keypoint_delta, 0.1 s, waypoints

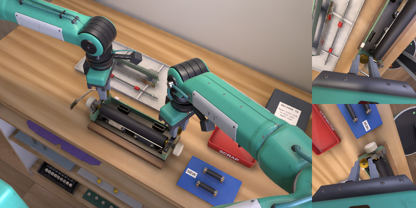R 94 722 441, -1 100 -1, -75 -1 -66, 23. L -110 722 561, 0 100 0, -19 0 -98, 23. Base. Camera 812, 4 81 59, 100 -5 0

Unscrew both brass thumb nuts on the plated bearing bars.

R500501500482500486518500516 L500502500505500524495500478 B499500500
